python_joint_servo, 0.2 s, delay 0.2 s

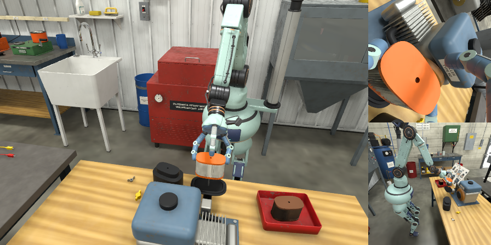R joints 5 14 136 -18 -35 69, 530 -1 254, 84 10 -53, 37 -83 43, 86, tips 0 -60 146, 25 14 144, -54 34 146. Torso joints 287. Base. Camera 1132 89 740, -82 -26 -51, -30 95 1
arm.servo_j([0.081, 0.242, 2.367, -0.307, -0.616, 1.197])
arm.gripper.move(0.086)
arm.move_thumb(0.000, -0.060, 0.146)
arm.move_index(0.025, 0.014, 0.144)
arm.move_middle(-0.054, 0.034, 0.146)
torso.move(0.287)
base.move(0.000, 0.000, 0.000)

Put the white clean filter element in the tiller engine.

arm.servo_j([0.076, 0.323, 2.374, -0.256, -0.698, 1.137])
arm.gripper.move(0.070)
arm.move_thumb(0.000, -0.046, 0.146)
arm.move_index(0.024, 0.014, 0.143)
arm.move_middle(-0.040, 0.015, 0.146)
